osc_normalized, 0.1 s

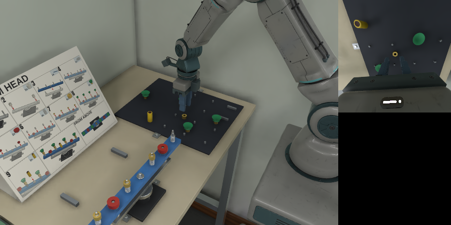R 516 -84 60, 0 1 -100, 0 -100 -1, 30. Base. Camera 97 761 738, 40 -69 -60, -86 -51 2

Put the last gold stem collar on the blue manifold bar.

[0.000, 0.001, -0.004, 0.000, 0.000, 0.000, 0.46, 0.000, 0.000, 0.000]
